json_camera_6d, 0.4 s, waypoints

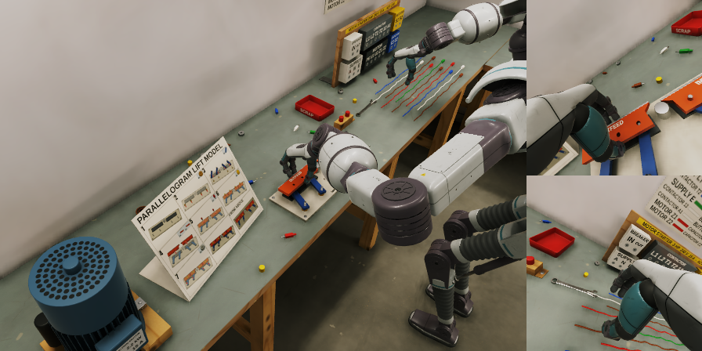R 603 -433 1879, -1 75 67, -62 -52 58, 64, tips 21 16 153, 34 100 155, 9 100 154. L 128 -2 1522, -1 76 65, 77 42 -48, 44, tips 21 -23 153, 34 -88 155, 9 -89 154. Base. Camera 1085, 0 -74 -67
{"right": {"position": [0.603, -0.433, 1.879], "rotation": [-0.785, 0.409, -0.466, -0.620, -0.524, 0.584], "gripper": 0.064, "thumb": [0.021, 0.016, 0.153], "index": [0.034, 0.100, 0.155], "middle": [0.009, 0.100, 0.154]}, "left": {"position": [0.128, -0.002, 1.522], "rotation": [0.638, -0.501, 0.585, 0.770, 0.422, -0.480], "gripper": 0.044, "thumb": [0.021, -0.023, 0.153], "index": [0.034, -0.088, 0.155], "middle": [0.009, -0.089, 0.154]}, "base": [0.000, 0.000, 0.000]}

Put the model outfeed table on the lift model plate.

{"right": {"position": [0.603, -0.433, 1.880], "rotation": [-0.785, 0.409, -0.466, -0.620, -0.525, 0.583], "gripper": 0.064, "thumb": [0.021, 0.016, 0.153], "index": [0.034, 0.100, 0.155], "middle": [0.009, 0.100, 0.154]}, "left": {"position": [0.128, 0.010, 1.533], "rotation": [0.639, -0.500, 0.585, 0.769, 0.422, -0.480], "gripper": 0.029, "thumb": [0.023, -0.046, 0.149], "index": [0.033, -0.076, 0.152], "middle": [0.008, -0.080, 0.152]}, "base": [0.000, 0.000, 0.000]}
